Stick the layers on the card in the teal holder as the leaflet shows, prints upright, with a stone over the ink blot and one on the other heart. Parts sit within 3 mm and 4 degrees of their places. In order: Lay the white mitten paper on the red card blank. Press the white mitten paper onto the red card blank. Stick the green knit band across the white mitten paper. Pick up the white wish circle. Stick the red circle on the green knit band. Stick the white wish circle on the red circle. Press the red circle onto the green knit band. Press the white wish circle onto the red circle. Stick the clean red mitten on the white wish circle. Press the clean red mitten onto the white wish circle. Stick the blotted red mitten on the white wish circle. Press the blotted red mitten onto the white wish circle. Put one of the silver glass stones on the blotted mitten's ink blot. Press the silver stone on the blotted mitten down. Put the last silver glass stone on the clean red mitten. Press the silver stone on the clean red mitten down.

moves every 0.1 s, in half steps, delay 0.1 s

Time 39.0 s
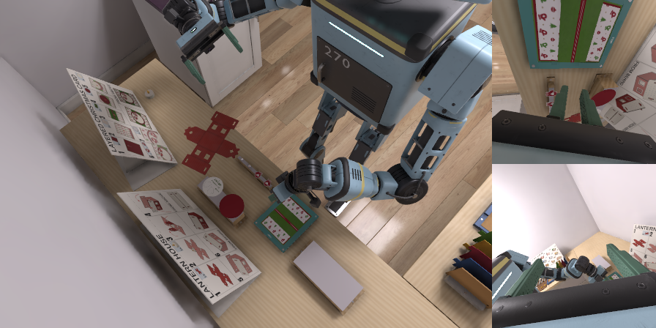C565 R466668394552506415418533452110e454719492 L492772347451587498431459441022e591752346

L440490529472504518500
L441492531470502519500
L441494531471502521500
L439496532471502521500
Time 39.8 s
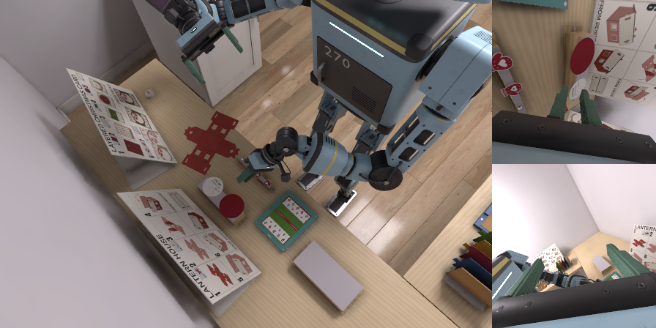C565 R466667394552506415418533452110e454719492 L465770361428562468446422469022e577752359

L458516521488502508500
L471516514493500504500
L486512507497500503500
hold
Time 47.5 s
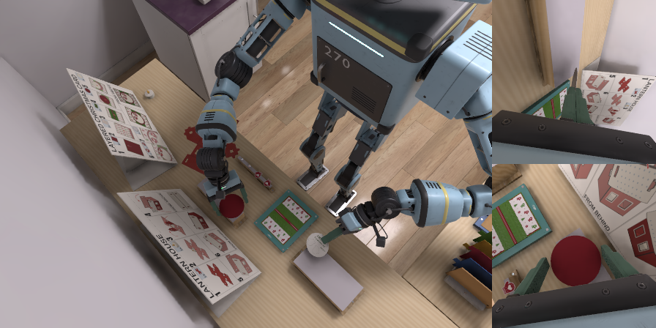C565 R459782339518588457408500460089e467725437 L531771306424555464451416476000e650730328

R500500500500500500497
hold
R500500500500500500497
hold
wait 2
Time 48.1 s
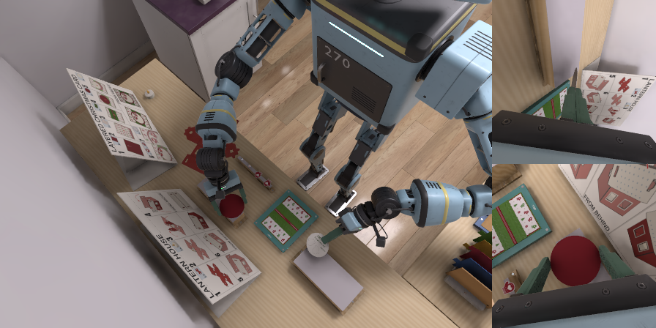C565 R458782339518588457408500460085e467725437 L531771307424555464451416476000e650730328

R500492500
R502484499
R508474499
R518468498e497500503
R537466491
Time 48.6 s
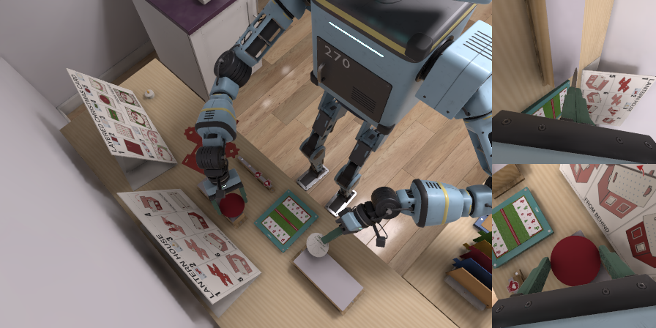C565 R460778339518588457408500460085e466724438 L531771306424555464451416476000e650730328

R559472488
R576480482503500501500
R588490480
R592500479
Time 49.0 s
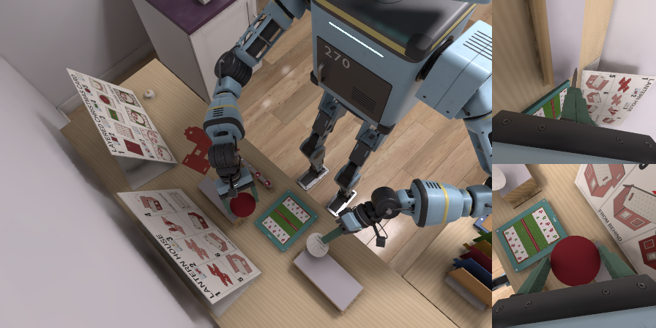C565 R474772336518589458408500460085e468725435 L531771307424555464451416476000e650730328

R593510481
R589518482
R585526481
R569534485
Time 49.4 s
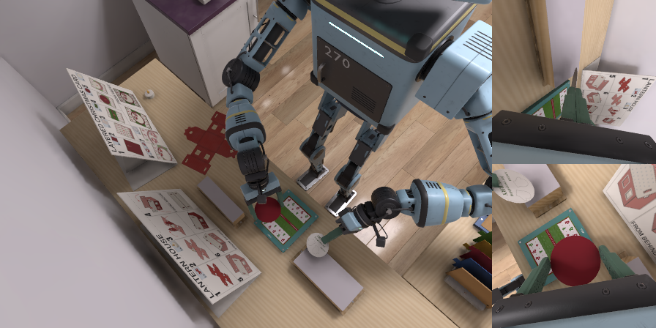C565 R494775331518589458408500460085e476729430 L531771306424555464451416476000e650730328

R549538489503500501500
R530536494
R515530495
R506520500
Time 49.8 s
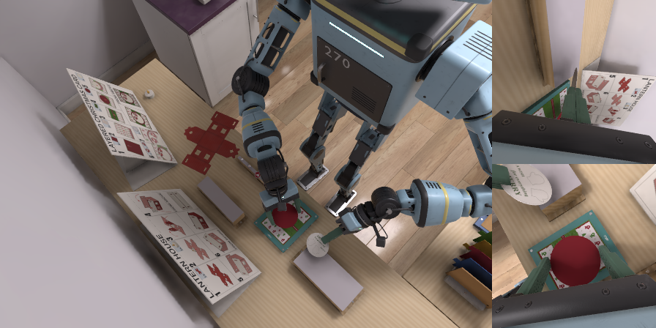C565 R504783329517590460408500460085e481731427 L531771306424555464451416476000e650730328

hold
R498500501
hold
hold
hold
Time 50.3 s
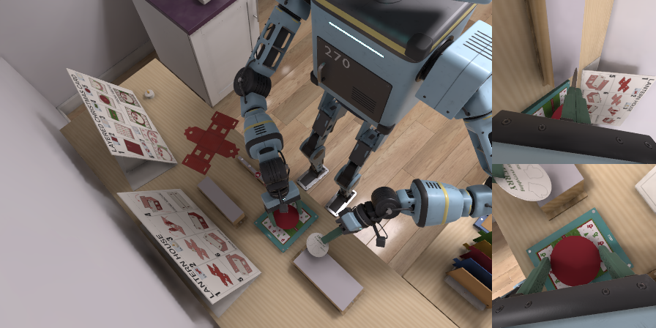C565 R504785329517590460408500460085e481732427 L531771306424555464451416476000e650730328

R499508498
R501518497497502499500
R502524499
R499522498500502500500
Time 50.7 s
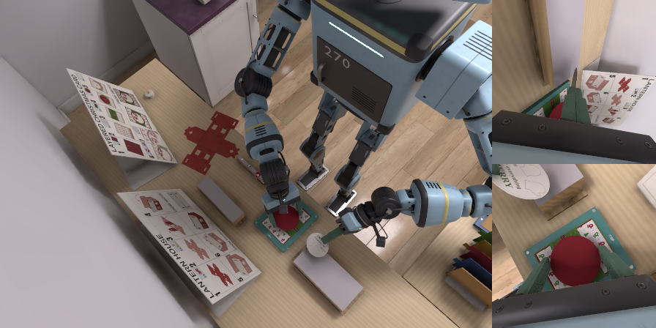C565 R504788329518589458408500461085e482733427 L531771306424555464451416476000e650730328

R501518497
R500512500500500500507
R500506500
hold
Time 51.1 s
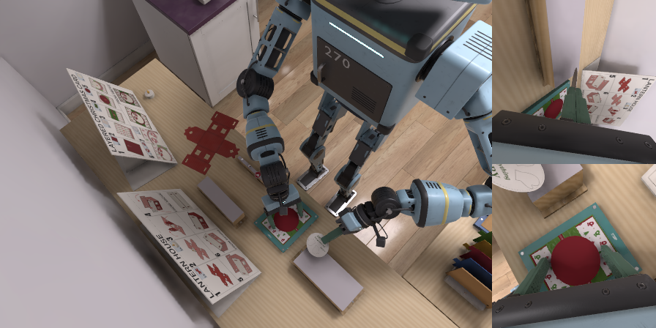C565 R504791329517589459408500462092e484734427 L531771306424555464451416476000e650730328

hold
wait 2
R500490500
R495482498
R483482493
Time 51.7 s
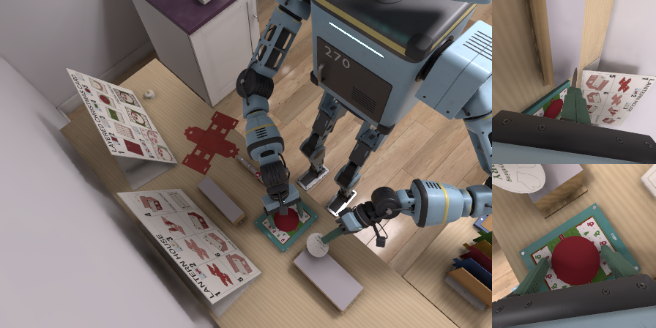C565 R504789328517589458408500462092e483733427 L531771306424555464451416476000e650730328

R473490488
R468496486
R468500486
R470504487
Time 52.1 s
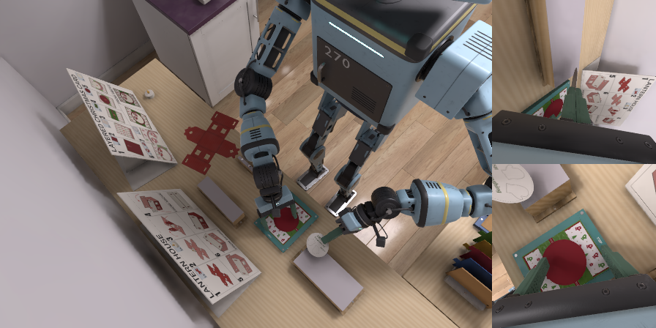C565 R497788326517589459408500462092e482730425 L531771306424555464451416476000e650730328

R474506486
R482510491
R488512496
R495512498
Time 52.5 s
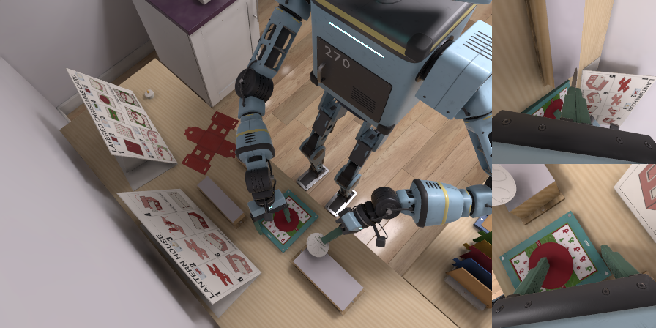C565 R493790324518589459408500462092e483729422 L531771306424555464451416476000e650730328

R500508500
R500508500
hold
hold
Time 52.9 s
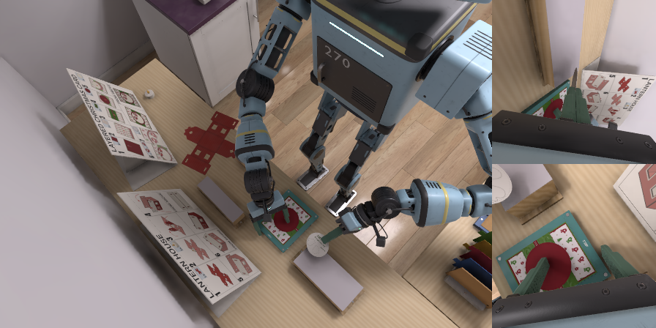C565 R492790324518589458408501461092e484729422 L531771307424555464451416476000e650730328

R500498500 L489500510
R499488503499500503460 L476500523
R494478513496496499460 L466500535
R489476525490490495460 L456502545498498501500
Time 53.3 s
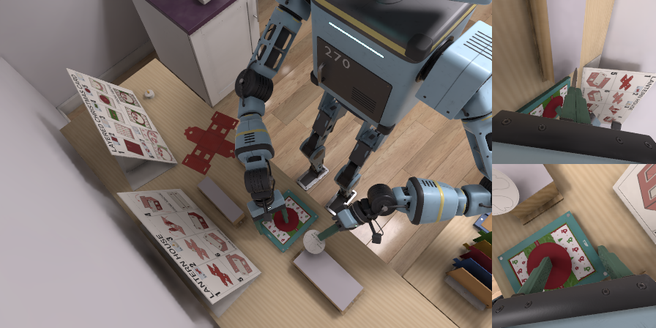C565 R492788325518589458408500460068e481729424 L527771311424555464451416476000e646734329

R486486532487488494460 L449508554
R485494535487486492460e476524553 L444510559
R487496530487486494461 L444516559
R491500522490490495500 L449522556500498500500
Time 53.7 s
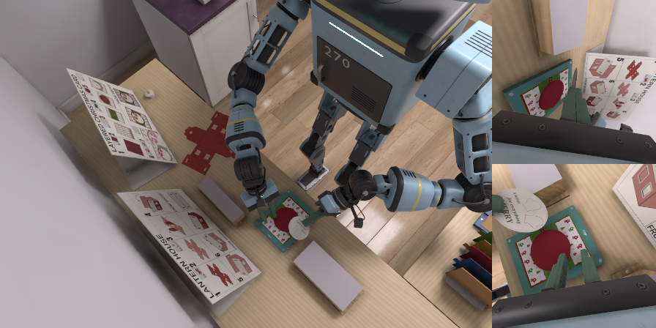C565 R489785332527583451413500451010e475733435 L515774324425555463451416476000e633746336

L458528544
R499500503 L467532534
L483530519
L494526508500500500512
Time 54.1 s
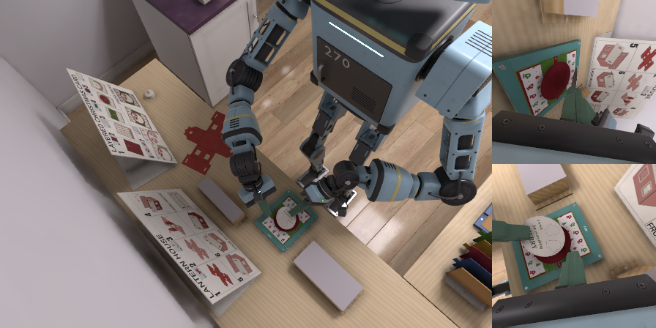C565 R488785333529582450414500450000e475734437 L508780331425555462451416476000e626753343

L499514503
L501504502
hold
L500502500
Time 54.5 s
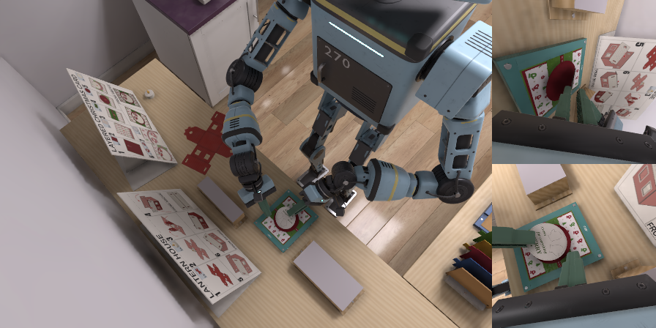C565 R488785333529582450414500450000e475734437 L508782332425555463451416476012e626753344

L502508499
L503514501
L503518503
L503518503
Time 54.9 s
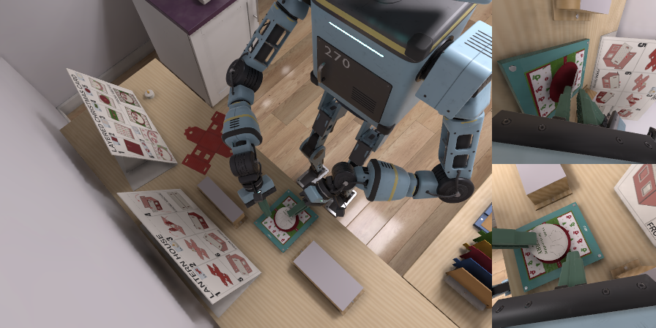C565 R488785333529582450414500450000e475734437 L508785332425555463451416476012e626754345

L504514501
L503510501
L503506501
hold
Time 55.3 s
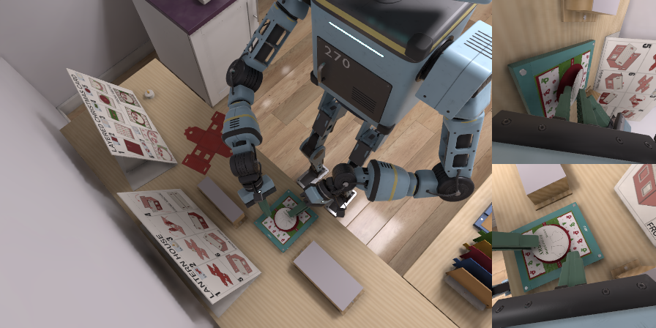C565 R488785333529582450414500450000e475734437 L509787332425555463451416476012e627754346

hold
hold
R507502489 L501500497
R514504478502498499500
R523506469 L501500497500502500500
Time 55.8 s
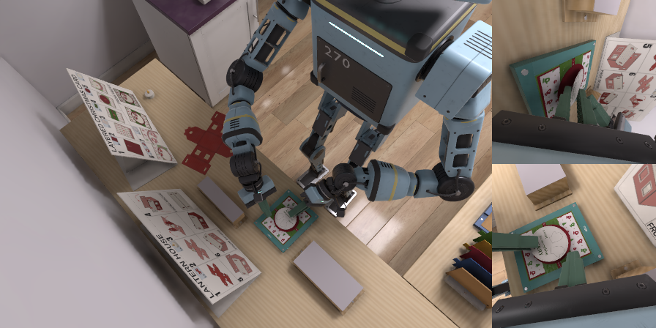C565 R489786331529582450414500449000e476733434 L509787332425555462451416476012e627754346

R527508467
R525512474
R518514483
R509514490
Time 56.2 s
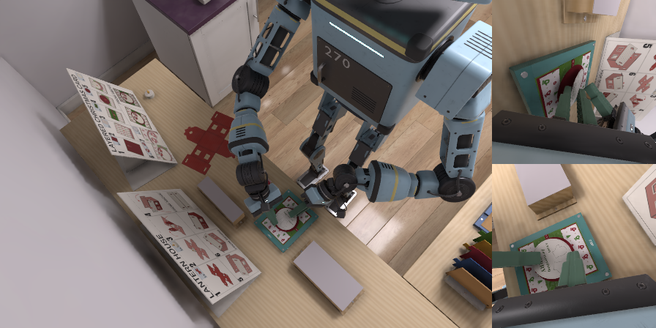C565 R495788325530582451414501449000e481732428 L509787332425555463451416476012e628753345

R503512497
hold
hold
R500504500 L505500502
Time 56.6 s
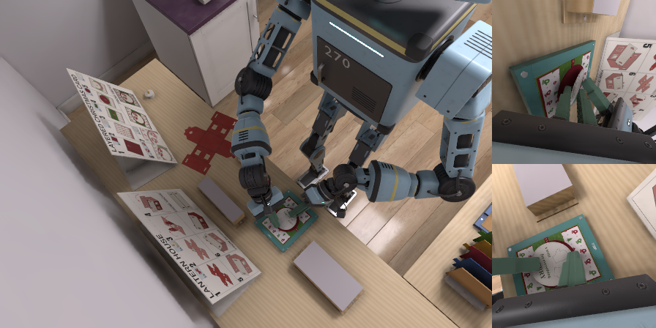C565 R495789324530582451414500449000e482733427 L509787332425555463451416476012e628753345

L510500505
R500504500 L515500507
L520498510
L524496513
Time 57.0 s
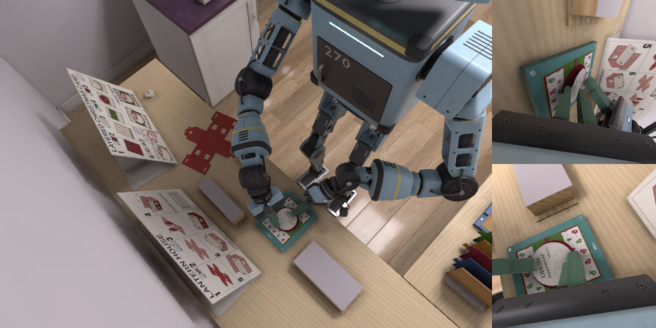C565 R495790324530582451414501449000e482733427 L512787334425555463451416476012e631753346

L527492512500500500528
R503498501 L537482504501500497500
R506492504 L548470492504500492500
R515488507 L560460473507500485500
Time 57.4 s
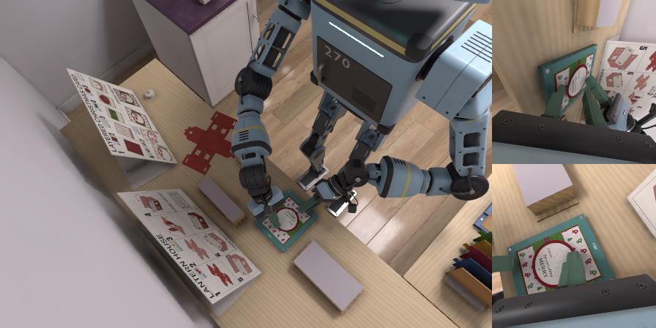C565 R496789325530582451414500449000e482733428 L521783334426557464449418475040e638750344

R525492512 L567458454511500477500
R530498513 L568458441514500472500
R527504512 L566458435514502472500
R518510509 L560462435514502472500
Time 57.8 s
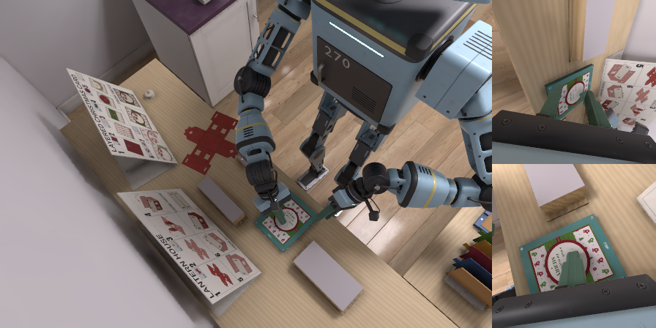C565 R502788327529582451414500449000e481735431 L536773323438573470434431469040e646733328

R510516505 L554466437512500475500
L542472450510500480500
R503506501500500500500 L531480460509500484500
L516490478505500490500
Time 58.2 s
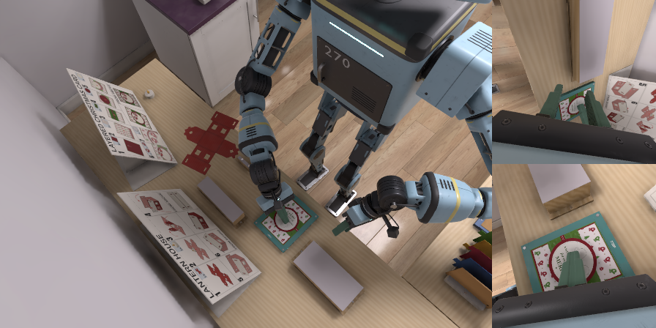C565 R503790328529582450414500449000e482736431 L545767311451584477424445464040e650719320

L506496492
hold
hold
R503496501
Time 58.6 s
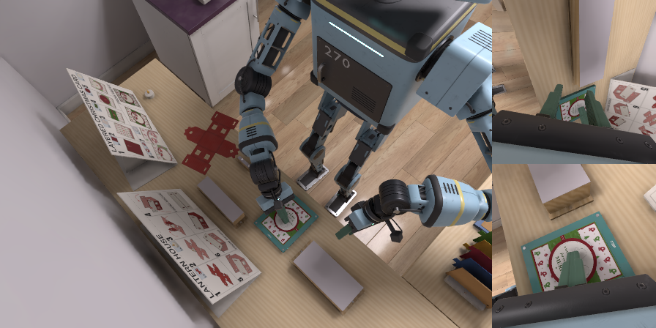C565 R503790328529582450414500449000e482736431 L546767310452585477423447464040e650718319

R501486502502500499539
R497466503
R493452511501498502500
R488448532503494503500
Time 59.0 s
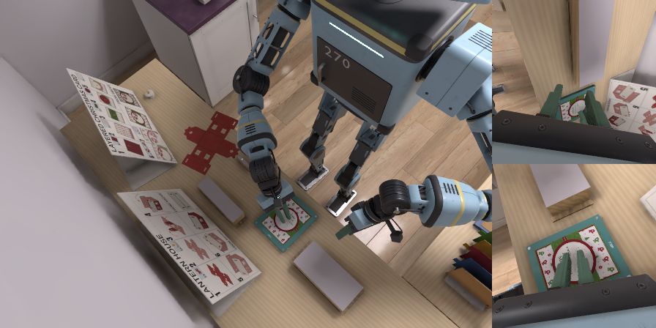C565 R503783329529582451414500449027e479734432 L546767310452585477423447464040e650718319

R479450550506490504500 L500502500
R471460569508486506500
R467476581510484505500
R464492586510482505500
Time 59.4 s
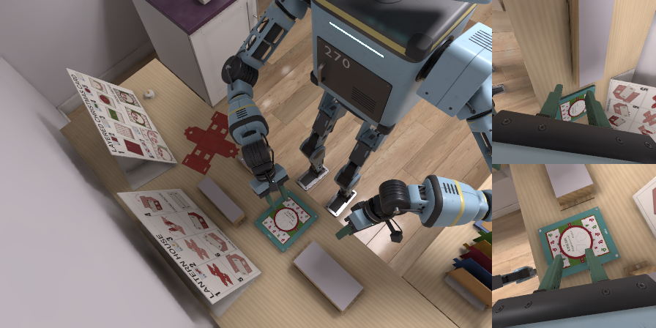C565 R497774344530586458419499441039e468731442 L546767310452585477423447464040e650718319

R465506584511482507500
R470522574508486506500e479504550
R477530557508488504500
R487534536505492502500
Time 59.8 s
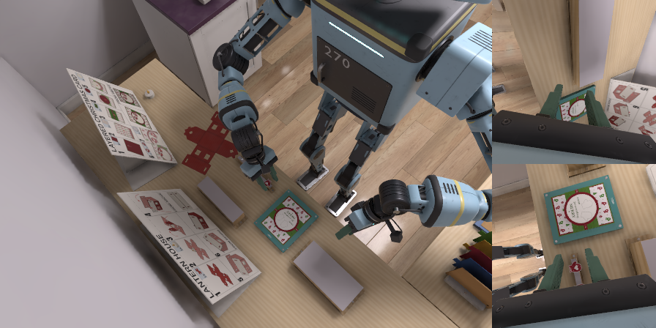C565 R490778359530589467426500432039e463731453 L546767310452585477423447464040e650718319

R493530517
R498520507
hold
hold
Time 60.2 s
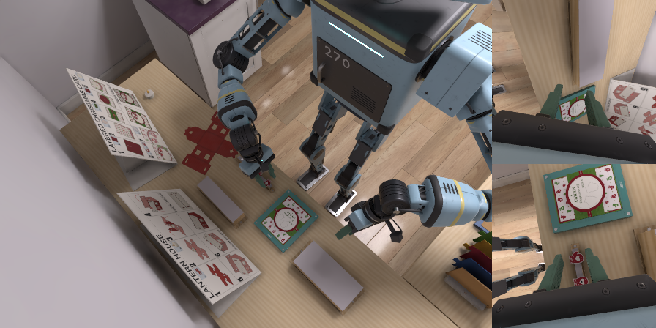C565 R490782362530590468427500431039e463732455 L546767310452585477423447464040e650718319

hold
R497508499
R497516499503502501500
R500520500
R499520498
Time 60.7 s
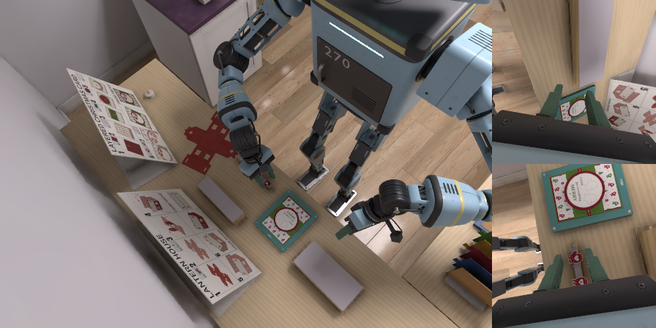C565 R489784362529590469427500432039e464733455 L546767310452585477423447464040e650718319

R500516500
R500510500
hold
hold
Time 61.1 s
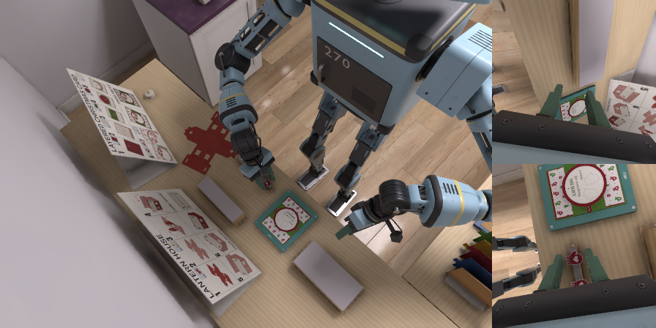C565 R489787362529590469427500432039e465734455 L546767310452585477423447464040e650718319

R502500499500500500497
R502500499500500500496
R500500500500500500497
hold
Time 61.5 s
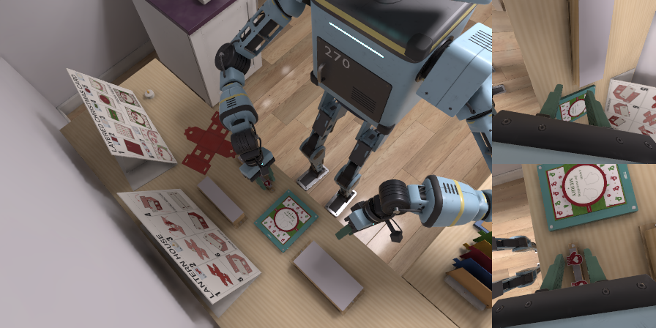C565 R489787361529590469427500432033e465734455 L546767310452585477423447464040e650718319

R500500500500500500497
R500500500
R500500500500500500497
hold
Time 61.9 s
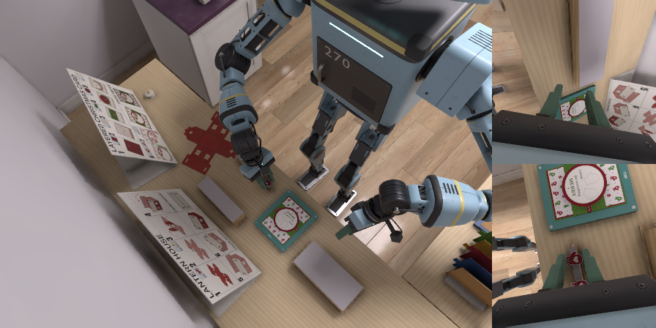C565 R489787361529590469427500432027e465734455 L546767310452585477423447464040e650718319

R500500500500500500497
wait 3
R500494500
R499484498
R502472493
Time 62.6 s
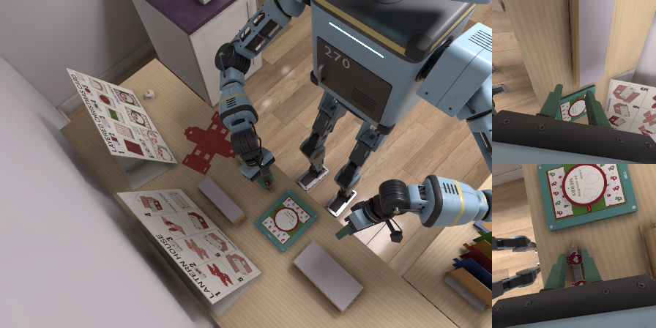C565 R489786361529590469427500432027e464733455 L546767310452585477423447464040e650718319

R507464483
R514460461500496500500
R522464442500492500500
R529474424500488500500
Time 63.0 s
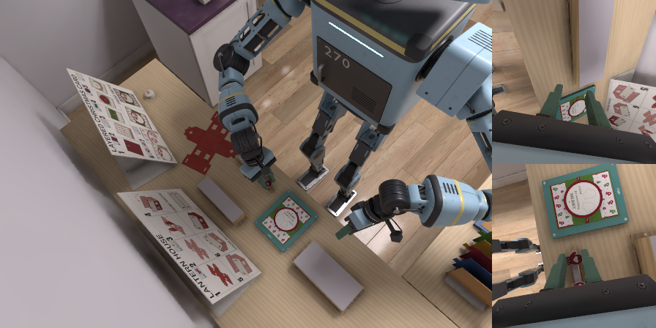C565 R491778355530590469428500430027e465730446 L546767310452585477423447464040e649718319

R533486412500486500500
R534500408500486500500
R533514412498488501500
R526528428498490501500
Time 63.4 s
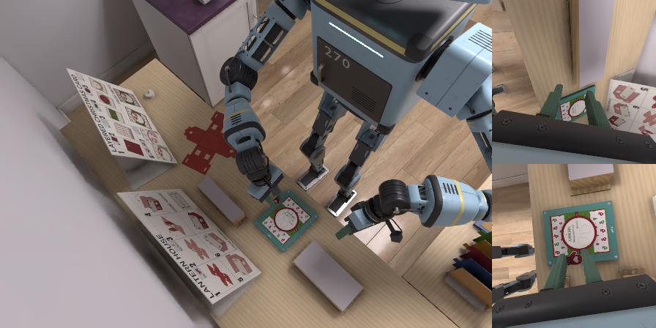C565 R499777336534590473436501423027e476725425 L546767310452585477423447464040e649718319

R519536445500492500500
R510538467499494503500
R506534485
R501522497
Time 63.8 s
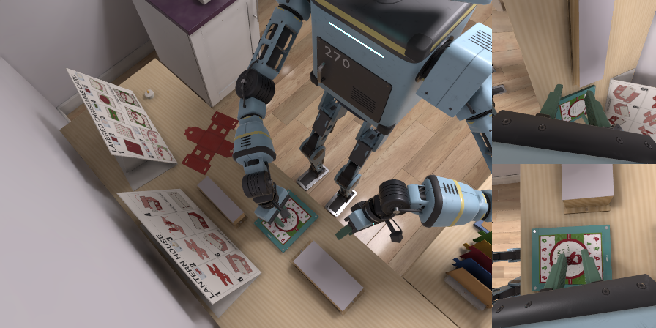C565 R502784326535590475440500420027e486723415 L546767310452585477423447464040e649718319

hold
hold
hold
R500508500
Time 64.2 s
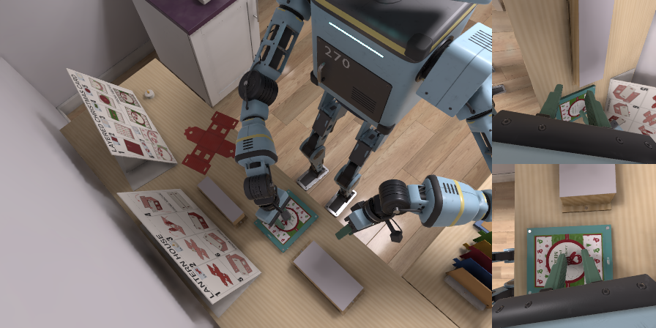C565 R502786326534590474440500420027e487723416 L546767310452585477423447464040e650718319

R499514498499502498500
R501514497
R502512499
R500512500
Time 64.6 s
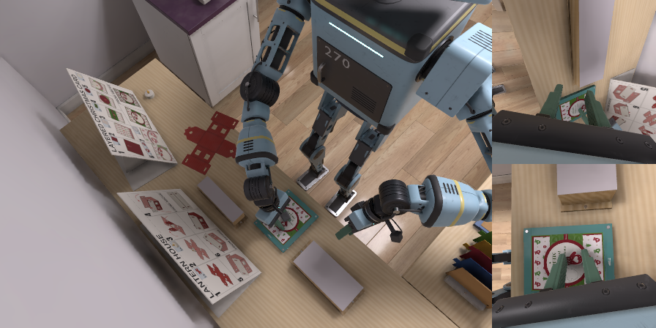C565 R503789325535590474439500420027e488724415 L546767310452585477423447464040e650718319

R500508500500500500507
R500504500
hold
hold
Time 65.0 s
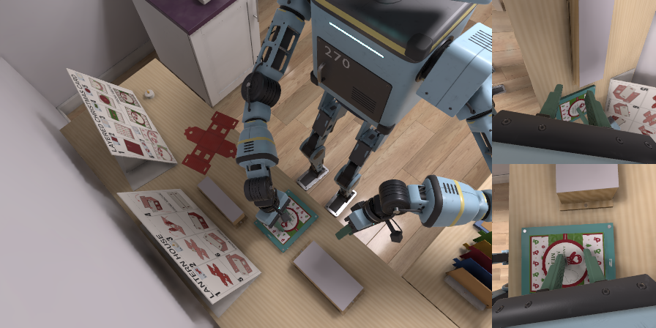C565 R503790325535590473439500420034e489724415 L546767310452585477423447464040e650718319

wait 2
R501494502
R501488504
R506486506
R514490510
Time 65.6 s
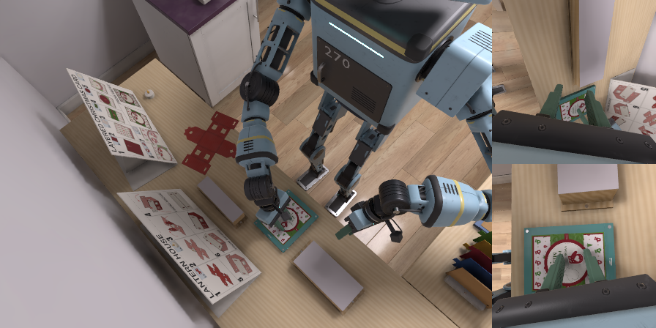C565 R503788326535590474439500421034e487724416 L546767310452585477423447464040e650718319

R517498513
R515506514
R511508509
R505510502
